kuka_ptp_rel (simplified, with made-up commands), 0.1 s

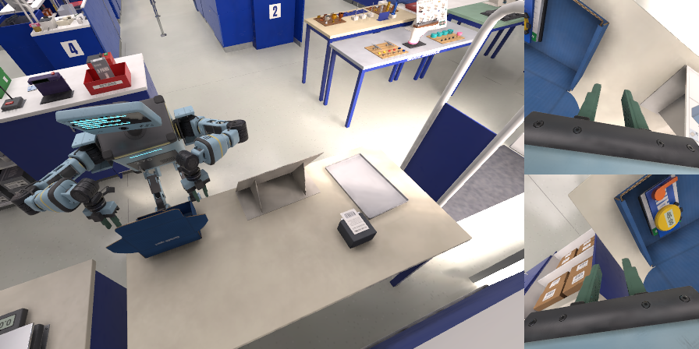R joints 132 41 -77 107 -88 102 -94, 521 -186 166, 19 0 -98, 34 94 6, 34. L joints 140 43 -87 106 -85 95 -99, 530 200 167, 19 0 -98, -30 95 -6, 34. Torso joints 300. Base. Camera 1243 257 1065, -61 21 -76, 38 93 -5

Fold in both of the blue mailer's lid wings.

R: PTP_REL {A1 0.49, A2 0.75, A3 0.51, A4 -2.68, A5 2.68, A6 0.35, A7 4.12}
L: PTP_REL {A1 0.27, A2 0.34, A3 0.57, A4 -3.00, A5 2.49, A6 1.10, A7 3.92}
